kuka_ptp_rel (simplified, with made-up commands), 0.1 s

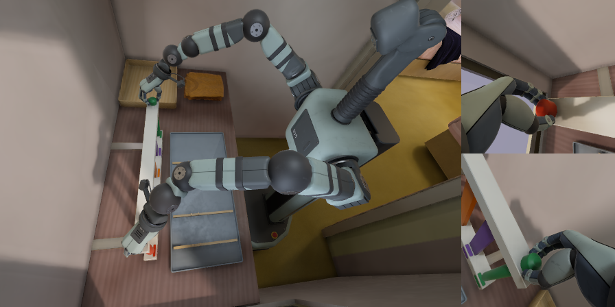R joints 130 16 5 74 -6 -24 -30, 662 -245 1056, 0 1 -100, 94 35 0, 24, tips 11 19 104, 20 55 106, 5 57 105, -8 36 47. L joints 126 3 13 68 42 -22 16, 661 282 1057, -1 1 -100, -72 -69 0, 24, tips 13 -19 104, 20 -56 105, 6 -55 105, -8 -36 47. Torso joints 778. Base. Camera 545 391 1727, -22 -49 -84, -98 11 19

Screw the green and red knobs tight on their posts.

R: PTP_REL {A1 -0.02, A2 -3.42, A3 1.49, A4 0.42, A5 8.91, A6 1.40, A7 11.27}
R: GRIP(9.0)
R: SET_thumb({thumb_x 0.0, thumb_y 0.6, thumb_z -1.0})
R: SET_ring({ring_x 0.0, ring_y 1.3, ring_z -0.6})
L: PTP_REL {A1 1.36, A2 3.74, A3 -1.41, A4 1.93, A5 -8.89, A6 0.62, A7 -10.76}
L: GRIP(9.3)
